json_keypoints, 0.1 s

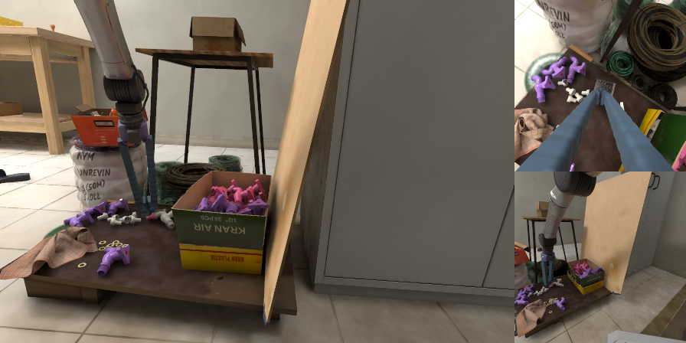R 841 -550 157, 23 -16 -96, -33 -94 8, 0. Camera -67 -225 560, 71 -65 -29, -67 -74 4
{"arm": {"points": [812.9, -530.8, 272.0, 844.3, -541.1, 156.2, 837.6, -559.9, 157.8]}}

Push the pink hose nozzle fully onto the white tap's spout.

{"arm": {"points": [812.4, -530.8, 271.8, 844.3, -541.2, 156.1, 837.6, -560.0, 157.7]}}
